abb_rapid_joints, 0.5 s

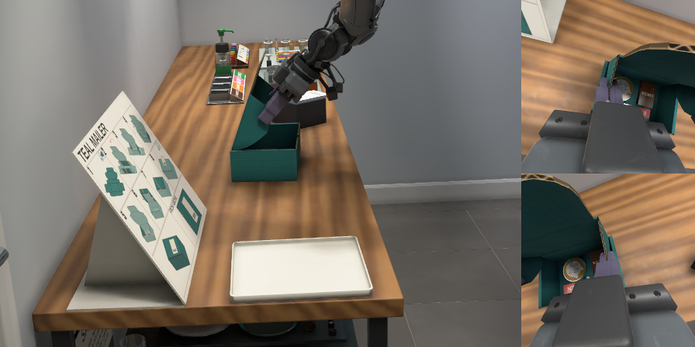R joints -55 7 -39 95 38 11 4, 86 -83 151, 76 4 -65, 2 -100 -3, 2. L joints -39 19 -66 95 71 -13 24, 74 117 151, 66 12 -74, 21 -98 3, 6. Torso joints 738. Base. Camera -267 1851 607, 19 -93 -32, -98 -19 -5
T_ROB_R: MoveAbsJ [-55.0,7.1,-38.9,94.8,38.0,10.7,4.5], vmax, fine, tool0;
T_ROB_R: g_MoveTo 1.7;
T_ROB_L: MoveAbsJ [-38.8,19.2,-66.3,94.6,70.6,-12.9,24.3], vmax, fine, tool0;
T_ROB_L: g_MoveTo 6.0;
Set_torso [738.1];
Set_base [0.0,0.0,0.0];

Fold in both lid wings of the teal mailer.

T_ROB_R: MoveAbsJ [-46.1,1.9,-35.1,64.2,39.3,47.7,13.4], vmax, fine, tool0;
T_ROB_R: g_MoveTo 0.0;
T_ROB_L: MoveAbsJ [-40.1,5.7,-56.8,61.6,71.9,23.0,36.7], vmax, fine, tool0;
T_ROB_L: g_MoveTo 0.1;
Set_base [-0.1,-0.1,0.0];
